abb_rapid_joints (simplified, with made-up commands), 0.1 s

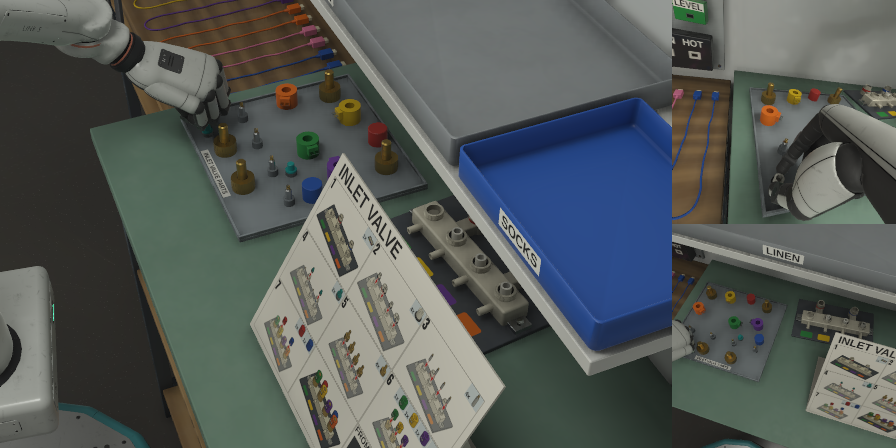R joints -53 3 121 -67 47 107, 481 386 33, 15 31 -94, 93 -36 3, 2, tips 22 50 176, 22 84 177, 9 62 104, -14 58 92, -30 56 84. Torso joints 320. Base. Camera 407 -1131 1130, 14 72 -68, 98 -22 -3
MoveAbsJ [-53.2,2.5,121.1,-67.0,46.6,107.3], v10, fine, tool0;
g_MoveTo 2.0;
Set_thumb [21.6,49.9,176.3];
Set_index [22.4,84.4,177.3];
Set_middle [9.1,61.9,104.4];
Set_ring [-14.0,57.7,92.4];
Set_little [-30.1,55.7,83.7];
Set_torso [320.2];
Set_base [0.0,0.0,0.0];

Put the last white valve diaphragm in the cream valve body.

MoveAbsJ [-52.1,1.2,120.2,-65.1,47.4,103.7], v100, fine, tool0;
g_MoveTo 0.0;
Set_thumb [22.5,58.0,173.4];
Set_index [23.4,76.1,174.7];
Set_middle [9.1,61.8,99.4];
Set_ring [-14.0,57.3,88.8];
Set_little [-29.1,56.7,79.7];
Set_base [-0.1,0.2,0.0];
